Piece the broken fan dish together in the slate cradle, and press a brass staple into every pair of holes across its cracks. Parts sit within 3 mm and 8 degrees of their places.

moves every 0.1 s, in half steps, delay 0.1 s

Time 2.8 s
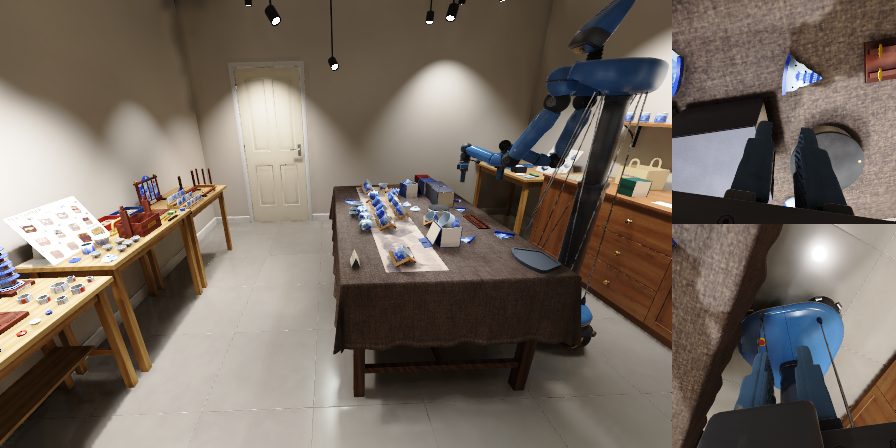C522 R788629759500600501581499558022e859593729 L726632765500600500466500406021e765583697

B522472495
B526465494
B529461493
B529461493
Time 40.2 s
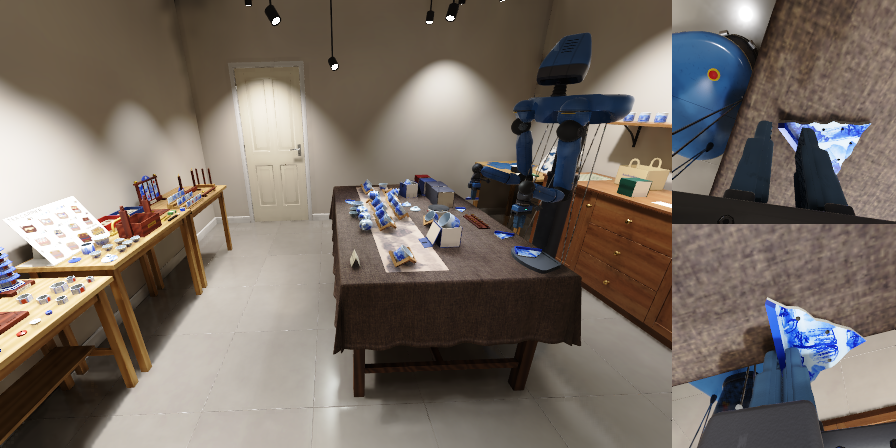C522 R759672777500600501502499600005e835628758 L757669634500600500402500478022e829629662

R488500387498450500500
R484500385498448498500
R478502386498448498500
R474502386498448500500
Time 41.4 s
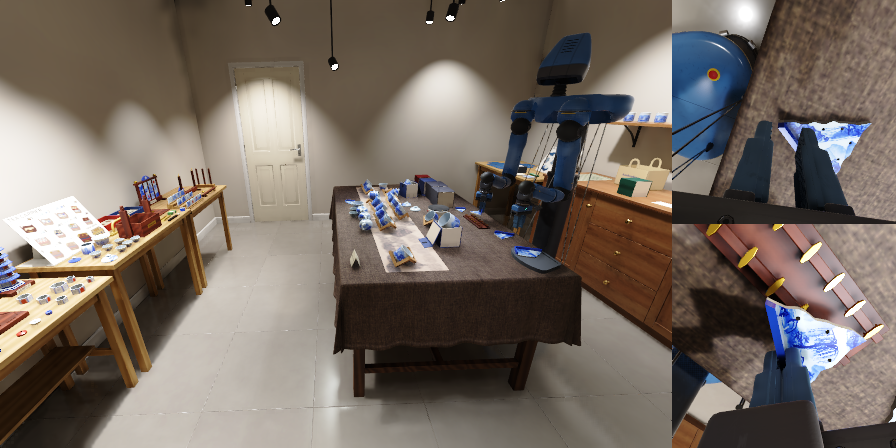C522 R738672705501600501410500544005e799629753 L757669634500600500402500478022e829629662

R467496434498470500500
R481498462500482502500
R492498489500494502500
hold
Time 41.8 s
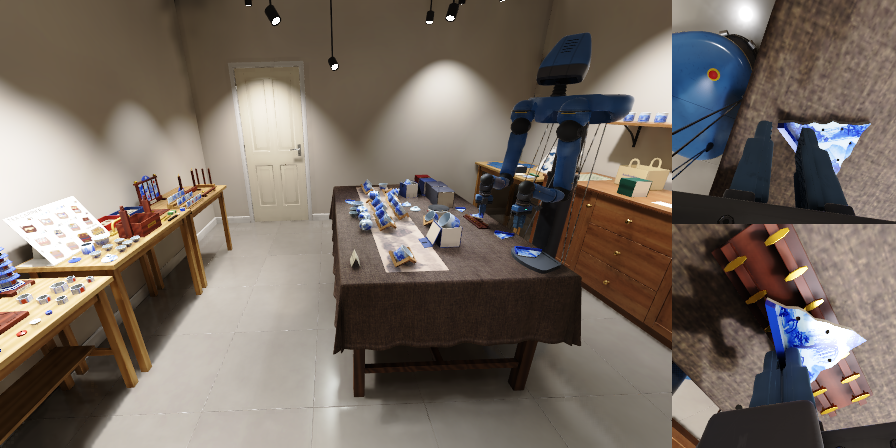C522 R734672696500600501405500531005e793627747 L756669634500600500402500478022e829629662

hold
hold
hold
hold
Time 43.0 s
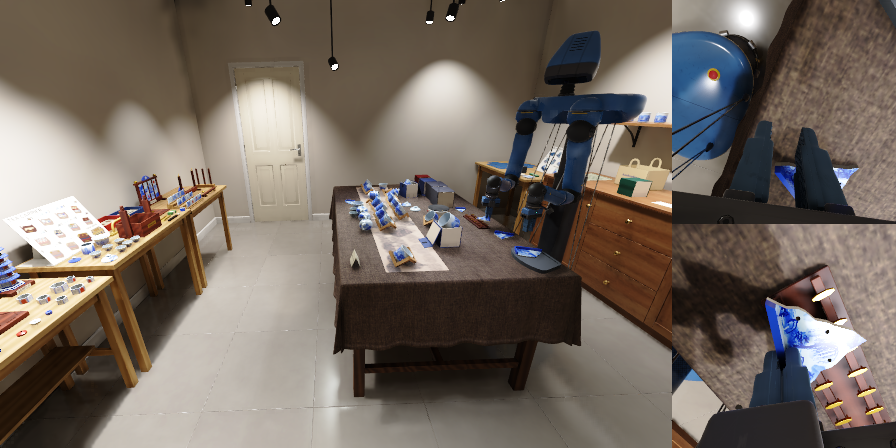C522 R739672675500600500404500527005e796627729 L764669614500600500403500474022e836629645

B490537513
B492531511
B494523508
R499500504 B496513504
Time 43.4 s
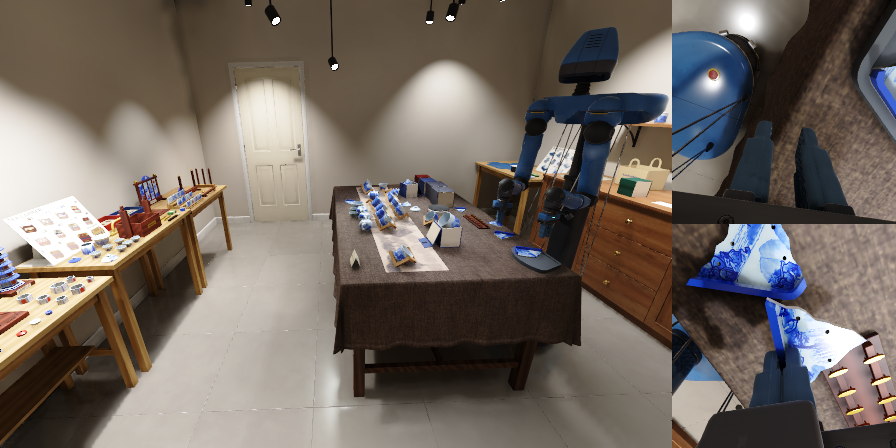C522 R744671657500600501403500524005e800627713 L772669597500600500404500471022e842629631

B499506502
B500509504
B500520509
B499532514
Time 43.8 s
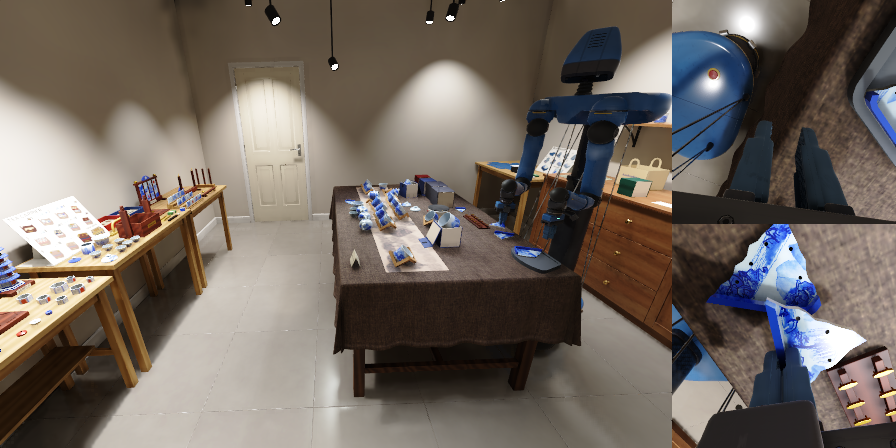C522 R745672652500600500403500522005e800627707 L773669593500600499405500470022e843629626

B499541518
B499546520
B499546520
L500498502 B499540517
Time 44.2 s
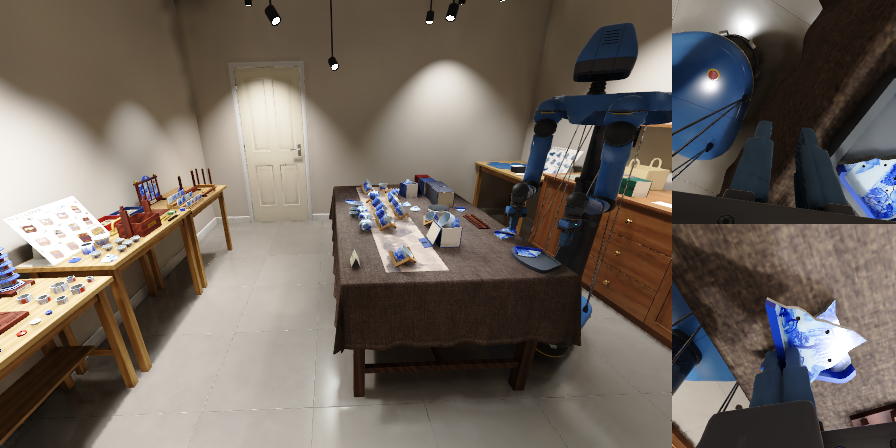C522 R749672625500600501401500517005e800627686 L781670568500600500407500464022e849629607

B499530514
B499519509
B500508505
B503508506
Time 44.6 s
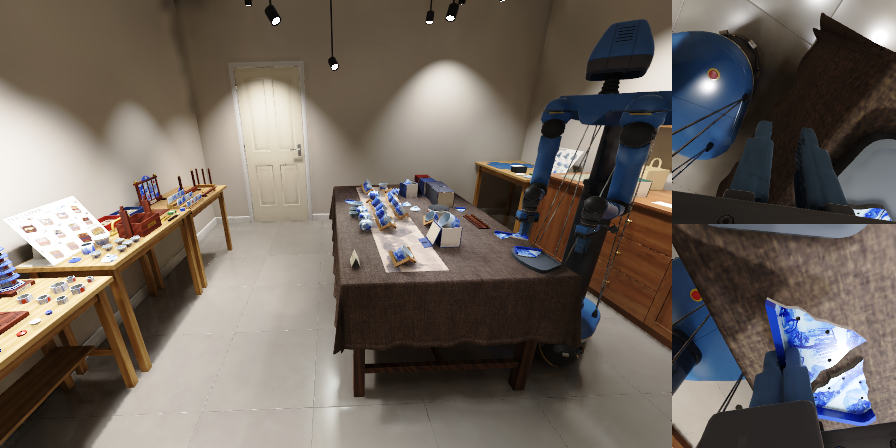C522 R752672613500600501401500514005e801627674 L785669556500600500408500461022e852629597

B507520515
B511536525
B514547533
B515551536
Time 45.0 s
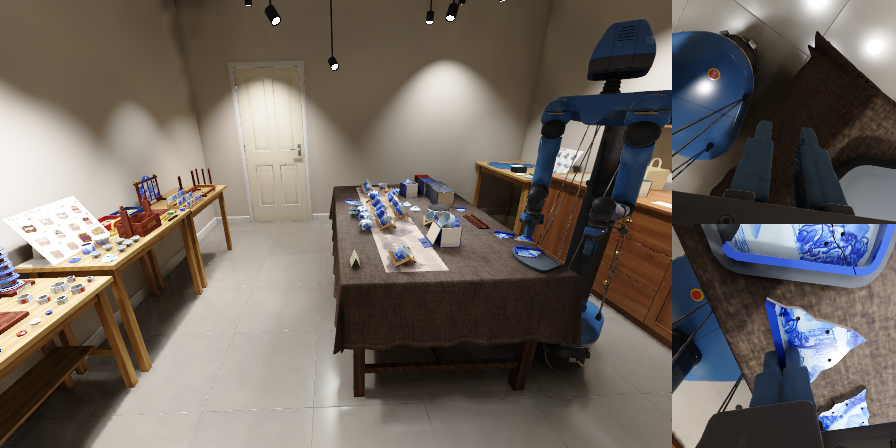C522 R752671600500600499400500508005e799627665 L789668545500600499410499456022e853629589

B514548534
B511538526
B506522516
hold
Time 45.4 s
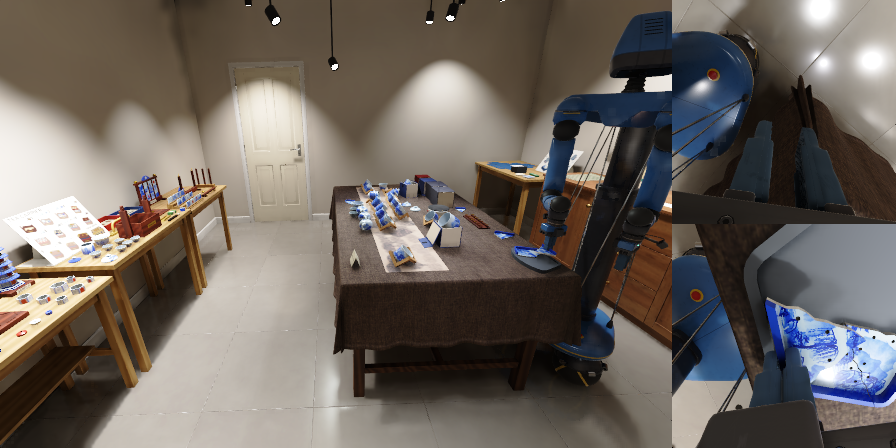C522 R756672566500600501400500499005e795627635 L797670515500600501415500448022e857629567

hold
hold
hold
hold
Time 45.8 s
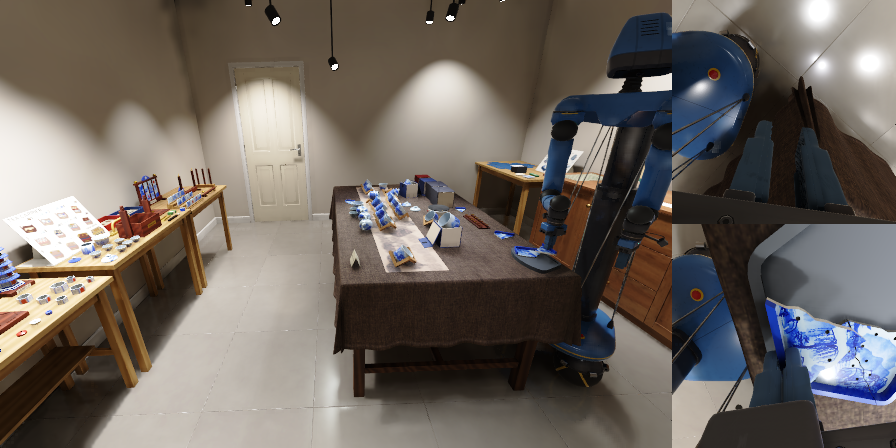C522 R756671570500600500400500499005e796627637 L797669519500600500415500448022e857629568

hold
hold
hold
hold
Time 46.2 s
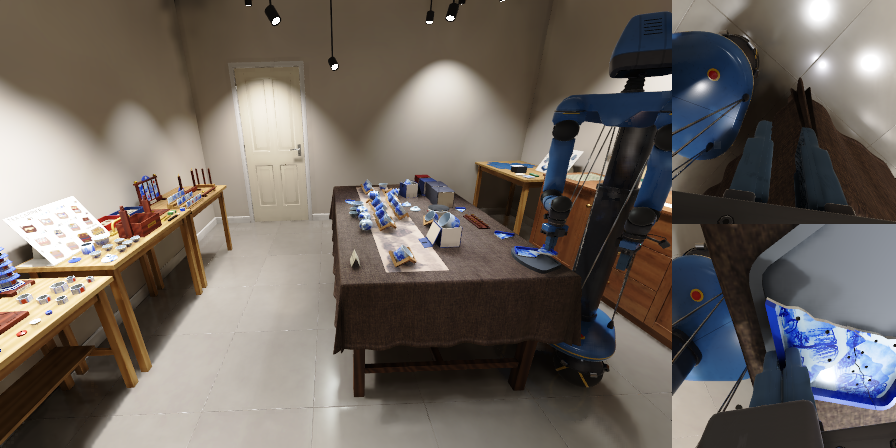C522 R756672568500600501400500499005e795627636 L797669517500600500415500448022e857629567

hold
R503510494
R506518485
R507512489498498498500
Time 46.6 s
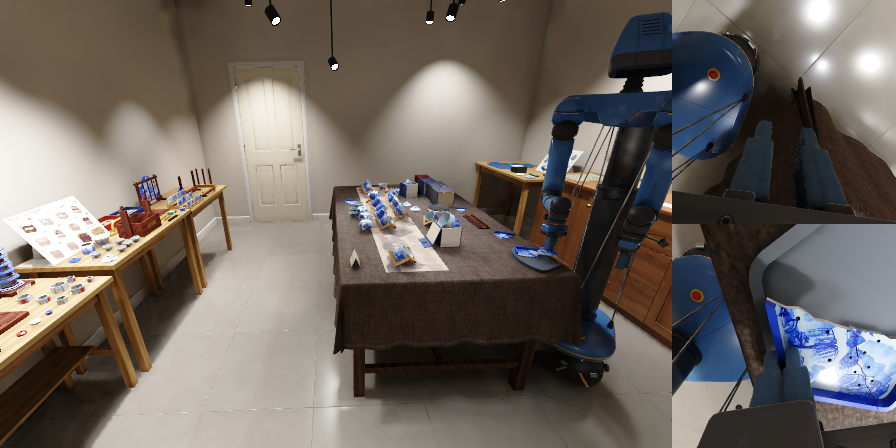C522 R756674567500600501400500499005e795627636 L797669518500600500415500448022e857629567

hold
R500500502500500500500
hold
R500498500
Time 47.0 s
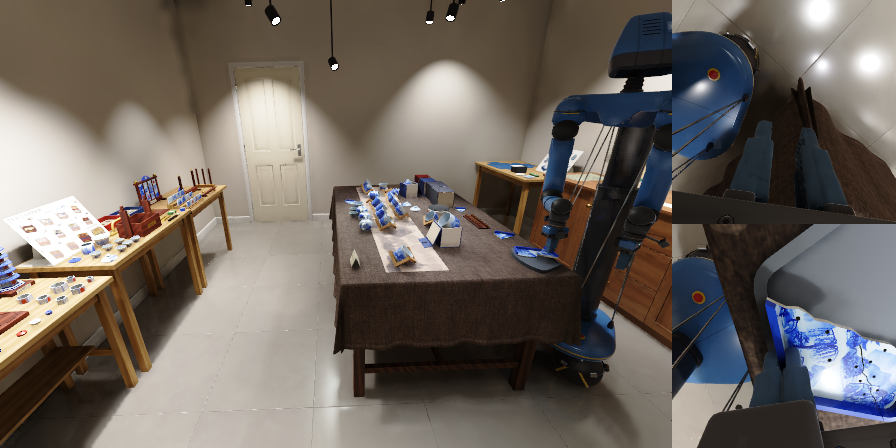C522 R757674567500600500400500498005e795627636 L797669518500600500415500448022e857629567

hold
hold
hold
R500502500500502500500
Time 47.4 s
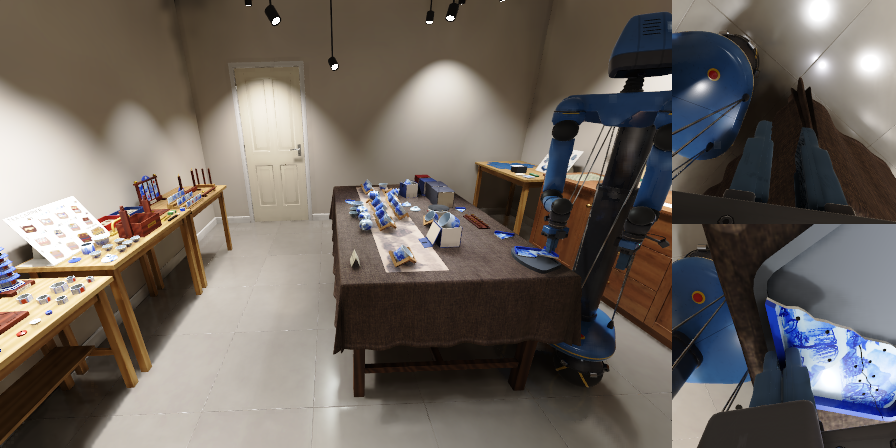C522 R757674567500600500400500498005e795627636 L797669517500600500415500448022e857629567

R500506500
R500514500
R500522500
R500522500
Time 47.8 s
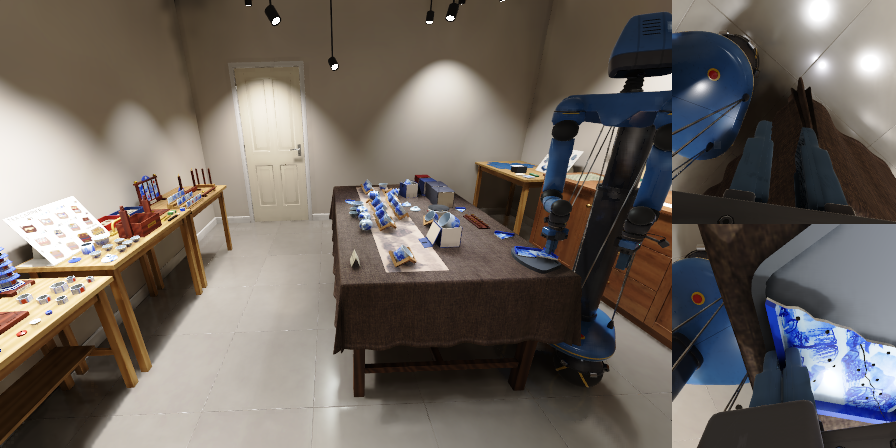C522 R757677567500600500400500499005e796627636 L797669518500600500415500448022e857629567

R500518502
R501510508
R504504512
R503502510
